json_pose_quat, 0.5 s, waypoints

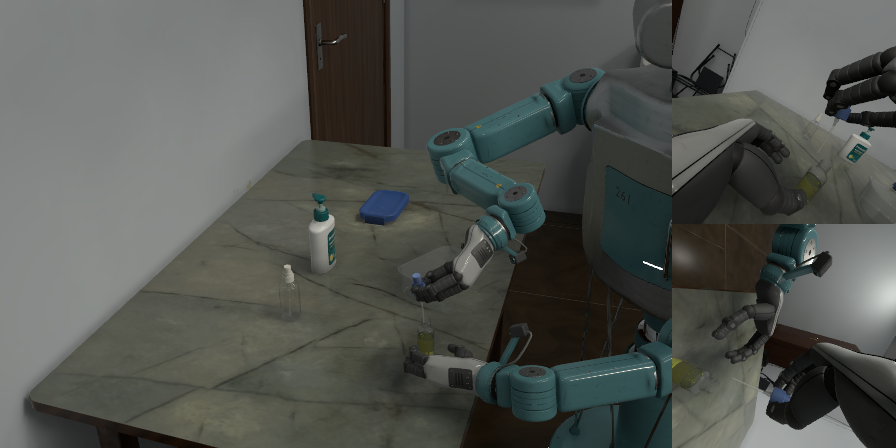R 598 -38 163, 68 -51 -52, 61 79 1, 18, tips 15 29 124, 22 61 126, 4 63 125. L 596 2 56, -28 -91 -31, -96 29 0, 50, tips 15 -15 124, 21 -79 125, 4 -80 125. Camera 1168 910 866, -35 -81 -46, -91 42 -4
{"right": {"position": [0.598, -0.038, 0.163], "rotation": [0.464, 0.282, 0.826, -0.152], "gripper": 0.018, "thumb": [0.015, 0.029, 0.124], "index": [0.022, 0.061, 0.126], "middle": [0.004, 0.063, 0.125]}, "left": {"position": [0.596, 0.002, 0.056], "rotation": [0.472, 0.482, -0.651, 0.347], "gripper": 0.050, "thumb": [0.015, -0.015, 0.124], "index": [0.021, -0.079, 0.125], "middle": [0.004, -0.080, 0.125]}}

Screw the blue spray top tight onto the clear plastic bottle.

{"right": {"position": [0.572, -0.055, 0.169], "rotation": [0.551, 0.178, 0.807, -0.117], "gripper": 0.004, "thumb": [0.017, 0.041, 0.121], "index": [0.021, 0.051, 0.122], "middle": [0.004, 0.061, 0.124]}, "left": {"thumb": [0.015, -0.014, 0.124], "middle": [0.004, -0.079, 0.124]}}
